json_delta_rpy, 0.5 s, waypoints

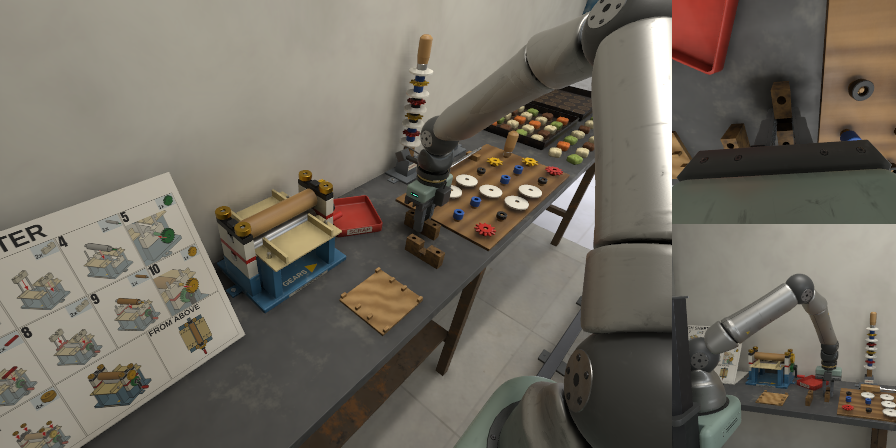R 464 -359 21, 0 0 -100, 1 -100 0, 19. Base. Camera 111 284 569, 55 -56 -62, -70 -72 2

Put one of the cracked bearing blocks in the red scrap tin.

{"arm": {"position": {"x": 18.7, "y": 11.5, "z": 24.3}, "rotation": {"roll": 0.0, "pitch": 0.0, "yaw": -4.9}, "grip": 0.00}, "base": {"forward": 0.0, "left": 0.4, "turn_left": 0.0}}
